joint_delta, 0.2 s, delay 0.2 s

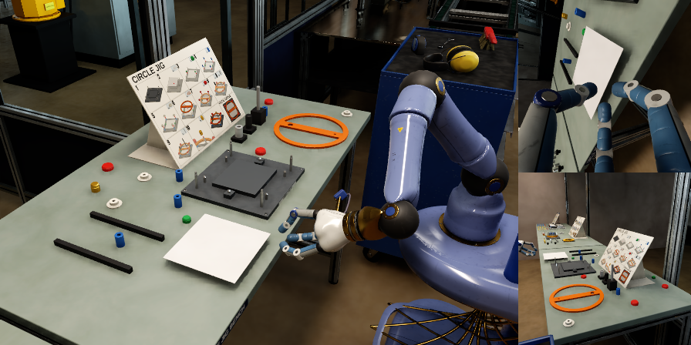R joints -31 39 56 102 -96 84 -49, 422 436 75, 87 0 -49, -48 16 -86, 22, tips 0 -19 146, 16 9 147, -16 10 146. Torso joints 377. Base. Camera 126 1196 747, 37 -76 -53, -90 -44 0

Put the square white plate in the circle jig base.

R416587416443404527465501t500500499i500500500m500500500 B500500500
